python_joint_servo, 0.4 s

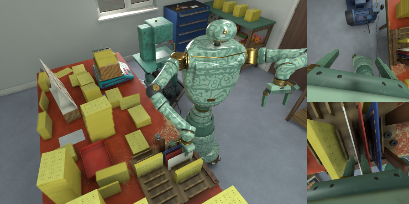R joints 91 39 -115 85 110 -74 135, 506 -250 139, 1 0 -100, -92 -38 0, 19. L joints 122 60 -100 126 130 -106 100, 407 246 412, 24 0 -97, 1 -100 0, 110. Torso joints 387. Base. Camera 1126 -437 1156, -73 1 -68, 6 100 -4
right.servo_j([1.593, 0.678, -2.006, 1.485, 1.914, -1.287, 2.358])
right.gripper.move(0.019)
left.servo_j([2.136, 1.042, -1.739, 2.202, 2.274, -1.854, 1.750])
left.gripper.move(0.110)
torso.move(0.387)
base.move(0.000, 0.000, 0.000)

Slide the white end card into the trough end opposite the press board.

right.servo_j([1.594, 0.677, -2.005, 1.484, 1.916, -1.289, 2.357])
right.gripper.move(0.000)
